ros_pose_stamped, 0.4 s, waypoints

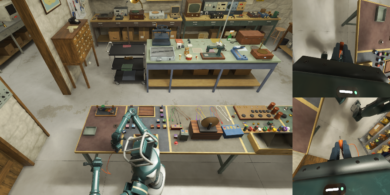R 327 -70 1123, 6 16 -98, -85 53 3, 11. L 444 113 1153, 40 -18 -90, 0 -98 19, 11. Base. Camera -127 514 2500, 18 -68 -71, -97 -24 -2
right_pose: {position: {x: 0.3269, y: -0.0704, z: 1.1226}, orientation: {x: -0.484, y: 0.871, z: 0.056, w: 0.068}}
right_gripper: {position: 0.0115}
left_pose: {position: {x: 0.4440, y: 0.1134, z: 1.1526}, orientation: {x: 0.974, y: 0.021, z: 0.203, w: 0.096}}
left_gripper: {position: 0.0115}
base: {forward: 0.0000, left: 0.0000, turn_left: 0.000}

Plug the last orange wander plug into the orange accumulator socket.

right_pose: {position: {x: 0.3259, y: -0.0708, z: 1.1231}, orientation: {x: -0.484, y: 0.871, z: 0.056, w: 0.069}}
right_gripper: {position: 0.0000}
left_pose: {position: {x: 0.4432, y: 0.1131, z: 1.1530}, orientation: {x: 0.974, y: 0.020, z: 0.204, w: 0.095}}
left_gripper: {position: 0.0000}
base: {forward: 0.1292, left: 0.0327, turn_left: -0.006}
